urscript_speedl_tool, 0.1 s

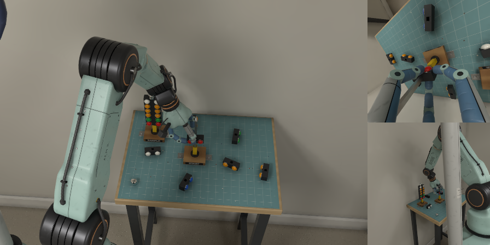R 22 1044 850, 40 91 -13, -47 32 82, 21, tips 0 -18 147, 16 9 145, -17 10 146. Base. Camera 1149, 0 75 66, 100 0 0

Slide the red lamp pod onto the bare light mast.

speedl(in_tool([0.021, 0.026, 0.073, 0.03, -0.02, -0.01]), a=5)
rq_move(243)
set_thumb([0.000, 0.000, 0.000])
set_index([0.009, 0.001, 0.002])
set_middle([0.000, 0.000, 0.000])
set_base([0.000, 0.000, 0.00])
